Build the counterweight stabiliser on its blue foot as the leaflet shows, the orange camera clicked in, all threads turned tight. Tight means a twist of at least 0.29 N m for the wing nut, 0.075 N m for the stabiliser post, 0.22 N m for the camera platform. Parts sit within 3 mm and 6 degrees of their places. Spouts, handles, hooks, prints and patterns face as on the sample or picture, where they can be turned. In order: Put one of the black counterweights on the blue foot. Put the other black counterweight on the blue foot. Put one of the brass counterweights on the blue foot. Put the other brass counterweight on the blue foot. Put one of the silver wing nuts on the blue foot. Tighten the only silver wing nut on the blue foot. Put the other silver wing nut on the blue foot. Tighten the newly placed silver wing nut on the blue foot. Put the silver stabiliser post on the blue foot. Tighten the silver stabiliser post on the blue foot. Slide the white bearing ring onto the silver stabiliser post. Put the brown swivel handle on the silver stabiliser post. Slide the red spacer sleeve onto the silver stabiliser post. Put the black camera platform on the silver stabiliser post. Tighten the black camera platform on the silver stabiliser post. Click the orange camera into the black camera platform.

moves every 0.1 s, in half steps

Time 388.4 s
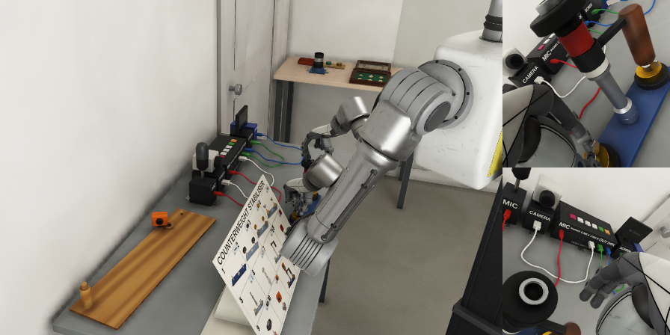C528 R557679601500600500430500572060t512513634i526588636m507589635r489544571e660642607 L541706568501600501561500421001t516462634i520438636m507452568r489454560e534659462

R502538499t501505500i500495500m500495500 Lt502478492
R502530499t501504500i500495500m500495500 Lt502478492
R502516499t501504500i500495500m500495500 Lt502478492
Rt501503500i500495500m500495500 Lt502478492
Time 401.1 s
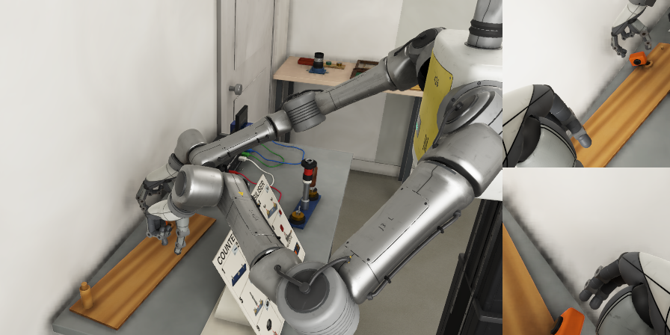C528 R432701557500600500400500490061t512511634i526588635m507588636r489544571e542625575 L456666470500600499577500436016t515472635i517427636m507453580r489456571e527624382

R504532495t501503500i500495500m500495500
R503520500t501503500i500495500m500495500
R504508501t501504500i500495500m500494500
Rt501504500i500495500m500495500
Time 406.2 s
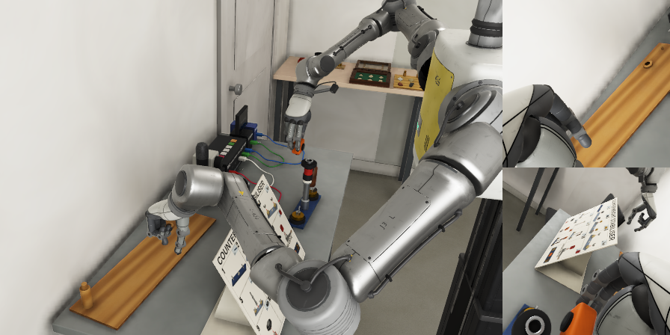C528 R541656587499600501459500409042t513518634i526576635m506577635r489547560e620561638 L456666470500600499577499436016t515472635i517427636m507453580r489456571e527624382

R554508482t502543486
R531504487t502543486
R515500494t501543486
R504498498501498498500t501543486
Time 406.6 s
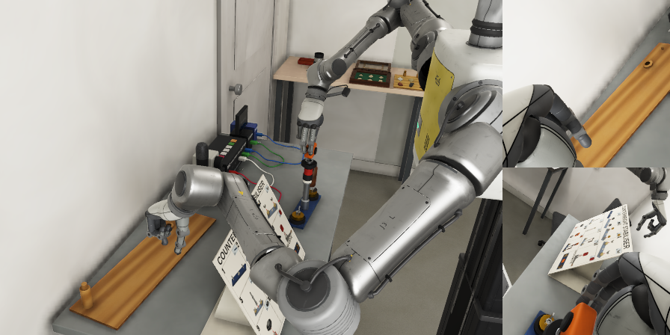C528 R549658585499600500460500408042t513518634i526576635m506577635r489547560e623558637 L456666470500600499577499436016t515472635i517427636m507453580r489456571e527624382

Rt501543486m500479492
R501498498500500500500t501543486
R503498497t501543486
Rt501543485
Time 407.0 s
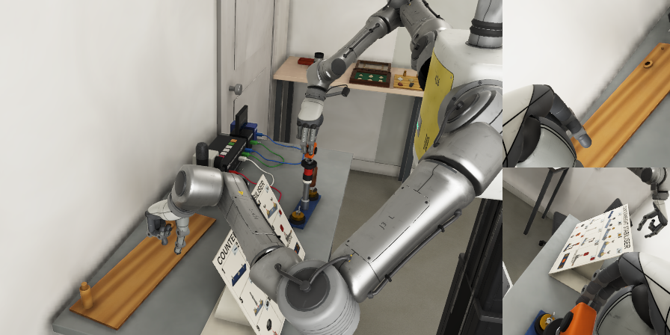C528 R549658585500600500461500408042t513518634i526576635m507577635r489547560e623558637 L456666470500600499577499436016t515472635i517427636m507453580r489456571e527624382

R501498496t501543485
R498502496500502500500t501543486
R498506496t501543486
R501508496t501543486
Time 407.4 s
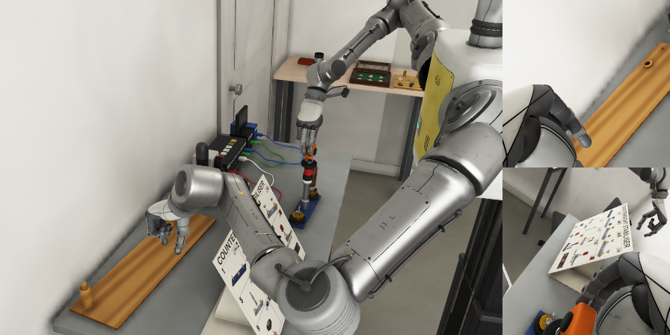C528 R548659585500600500460500408042t513518634i526576635m507577635r489547560e622559638 L456666470500600499577499436016t515472635i517427636m507453580r489456571e527624382

R503510497t501543485
R501510498t501543485
Rt501543485
Rt501543485
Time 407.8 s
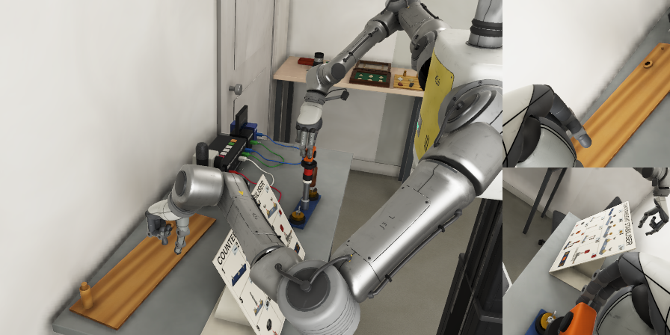C528 R548661585500600500460500408042t513518634i526576635m508577635r489547560e622561638 L456666470500600499577499436016t515472635i517427636m507453580r489456571e527624382

Rt501543486
Rt501543486
Rt501543486
Rt501543485
R501498496t501543485
R499498494t501543486
Rt501543486
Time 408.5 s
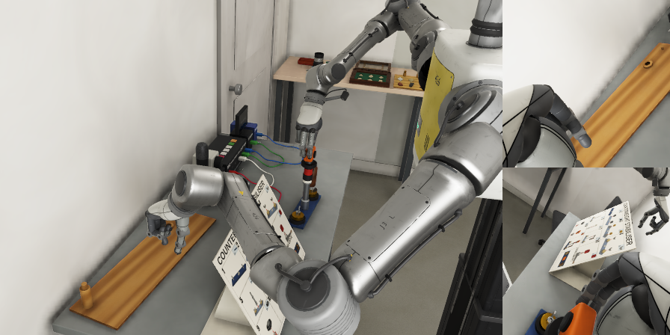C528 R548661585500600500460500408042t513518634i526576635m508577635r489547560e622561638 L456666470500600499577499436016t515472635i517427636m507453580r489456571e527624382

R498498496t501543486
Rt501543485
Rt501543486
R501500496t501543486
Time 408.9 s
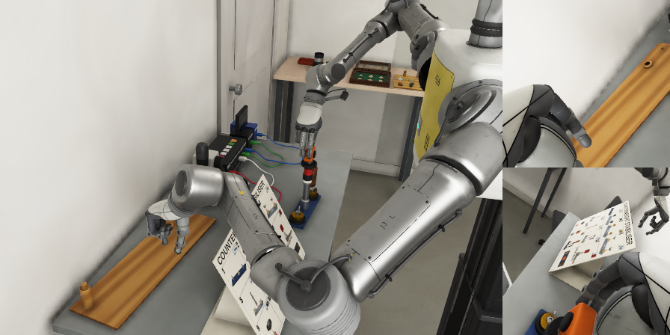C528 R548661585500600500460500408042t513518634i526576635m508577635r489547560e622561638 L456666470500600499577499436016t515472635i517427636m507453580r489456571e527624382

R501504496t502543486
R501510496t502543486
R500514497t502543486
R500516497t502544486i497480494
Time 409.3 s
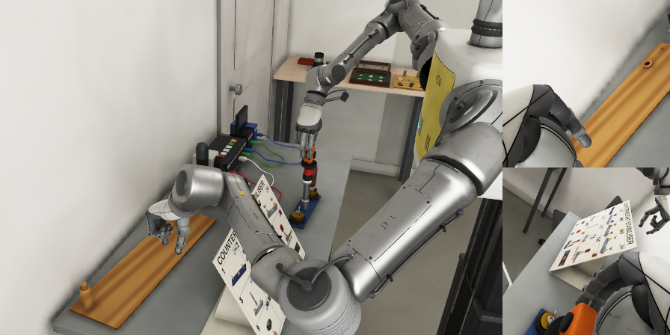C528 R548662585500600500460500408042t513517634i526575635m508576635r489547560e621562638 L457666470500600499577500436016t515472635i517427636m507453580r489456571e527624382

R500518497t505544485
R500522497t505545485
R500526497t505545486
R501528498t505545486
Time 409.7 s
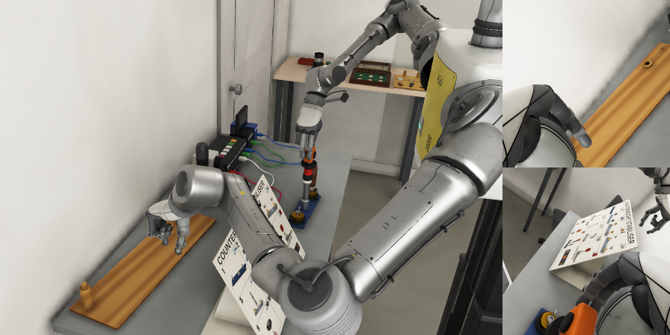C528 R548662584499600501460501408042t513516634i526574634m508575633r489547560e621563638 L457666470500600499577500436016t515472635i517427636m507453580r489456571e527624382

Rt505545486
Rt505546486
Rt505546486
Rt505546486
R500520500t505546486
R501510498t505546486
R501502498t505546486
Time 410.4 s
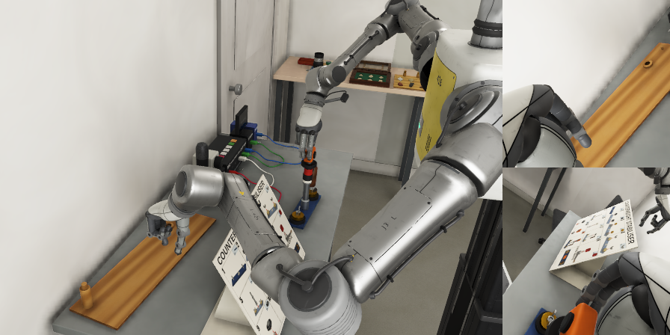C528 R548662584500600501460500408042t513516634i526574634m508574633r489547560e621563638 L456666470500600499577500436016t515472635i517427636m507453580r489456571e527624382

R501496498t505546486
R501494498t505546486
Rt505545486
Rt505545486m498480493
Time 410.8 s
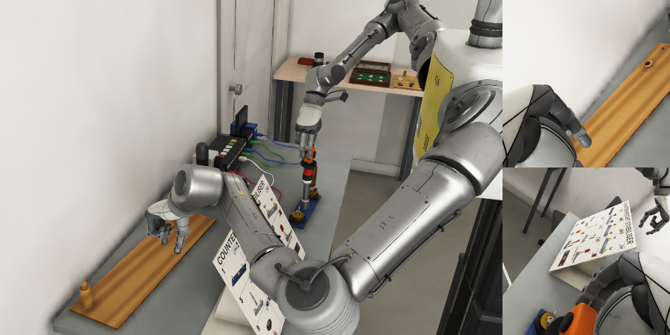C528 R548662585500600500460500408042t513517634i526574635m508575634r489547560e621562638 L456666470500600499577499436016t515472635i517427636m507453580r489456571e527624382

Rt505545486i497480494
Rt505545486
Rt502528494i498488497m500487496
R498494499t500505500i500498500m500498500
R500492500t500499500i501501500m500501500
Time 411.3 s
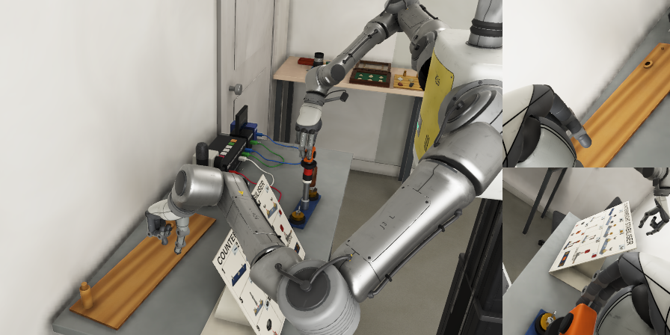C528 R548662585500600500460500408044t513515634i525575635m507575635r489547560e621562638 L456666470500600499577499436016t515472635i517427636m507453580r489456571e527624382

R500492500
Ri500501500m500501500
R501496498t500500499i500501500
R503486497t500497500i500504500m500504500
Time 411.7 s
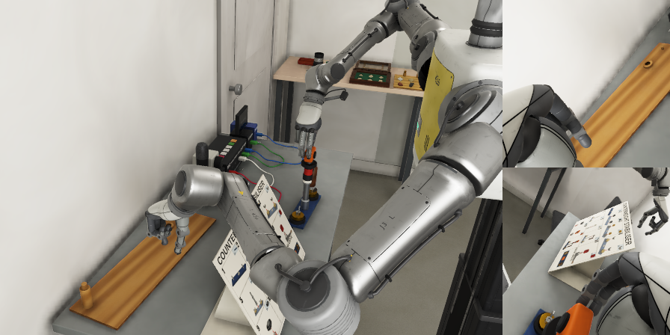C528 R547661585500600500460500408048t513514633i526577635m507578635r489547560e622561638 L456666470500600499577499436016t515472635i517427636m507453580r489456571e527624382

R503464497t499496500i500509500m500508500r500498504
R494448501500502500500t499496500i499511500m500511500r500499505
R474446513502506501500t499495500i499512500m500511500r500499506
R451452525500510500500t499494500i500511500m500511500r500499506
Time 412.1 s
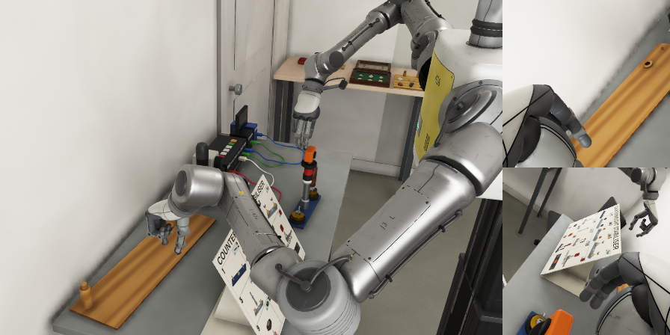C528 R544651587499600501457500410066t512508634i525591635m507590635r489545566e623555637 L457666470500600499577500436016t515472635i517427636m507453580r489456571e527624382

R427454539500518500500t499492500i500511500m500511500
R417462548500526500500t499491500i500511500m500511500r500498504
R421480552500534500500m500508500
R435498545500536500500e476522504
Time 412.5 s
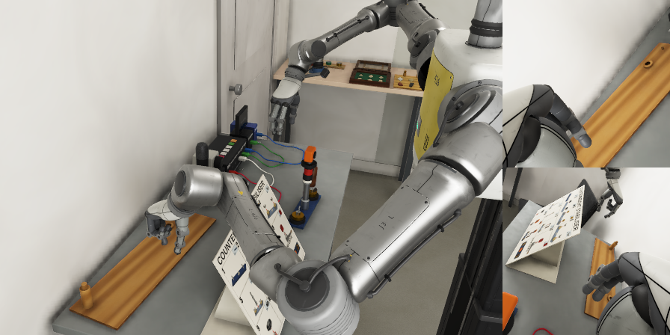C528 R529645596500600500443500418087t510499634i526603636m507602635r489543571e619558638 L456666470500600499577499436016t515472635i517427636m507453580r489456571e527624382

R451510532502534501500
R464512522502530501500
R477510512502522501500
R488506505502514501500
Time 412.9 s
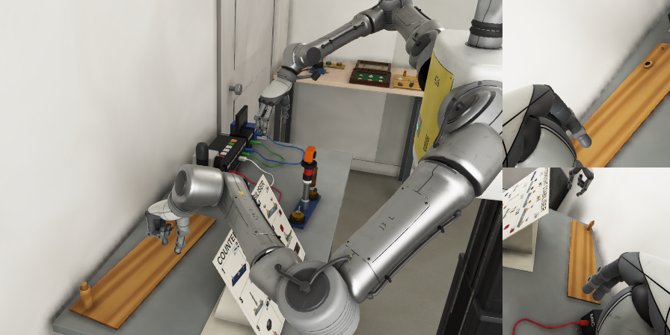C528 R520647601500600500426500432089t510498634i526603636m507604635r489543571e616562638 L456666470500600499577500436016t515472635i517427636m507453580r489456571e527624382

hold
hold
R503498497
hold
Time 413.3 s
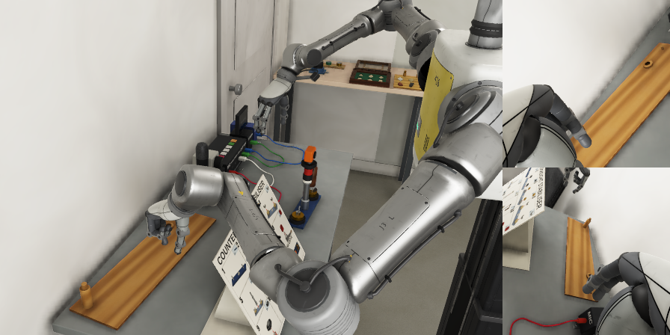C528 R519648602500600500425500434089t510498634i526603636m507604635r489543571e615562638 L456666470500600499577499436016t515472635i517427636m507453580r489456571e527624382

hold
hold
hold
hold
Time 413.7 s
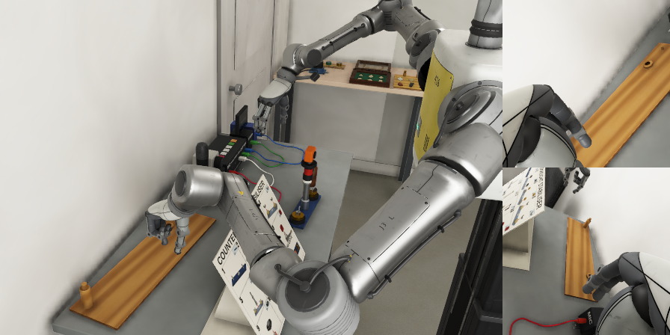C528 R519648602500600500425500433089t510498634i526603636m507604635r489543571e615562638 L456666470500600499577499436016t515472635i517427636m507453580r489456571e527624382

hold
hold
hold
hold
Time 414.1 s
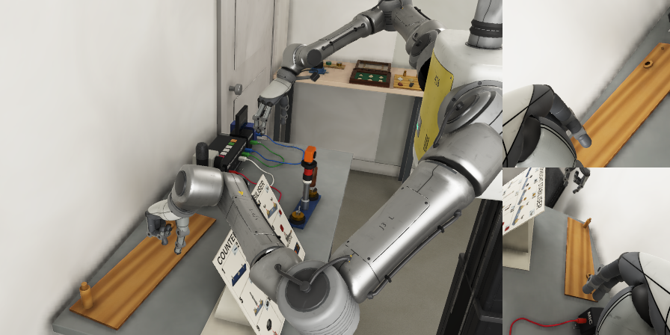C528 R519648602500600500425500433089t510498634i526603636m507604635r489543571e615562638 L456666470500600499577499436016t515472635i517427636m507453580r489456571e527624382

done
